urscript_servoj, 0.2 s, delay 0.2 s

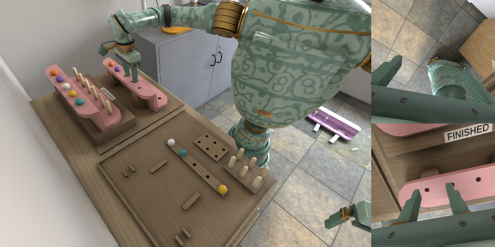R joints 127 114 -112 115 126 -126 68, 258 -557 168, 0 -1 -100, -36 -93 1, 46. L joints 76 49 -75 95 114 -112 80, 498 278 111, 0 0 -100, 0 -100 0, 110. Torso joints 368. Base. Camera 797 -83 638, -63 -25 -74, -42 91 5
servoj([2.2141, 1.9878, -1.9619, 1.9993, 2.1956, -2.2030, 1.1867]) # right
rq_move(148) # right
servoj([1.3232, 0.8512, -1.3019, 1.6532, 1.9817, -1.9461, 1.4033]) # left
rq_move(0) # left
set_torso([0.368])
set_base([0.000, 0.000, 0.0000])

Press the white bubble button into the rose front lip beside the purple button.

servoj([2.1995, 1.7707, -2.0671, 2.1508, 2.1748, -2.0194, 1.4441]) # right
set_base([0.000, 0.000, 0.0001])
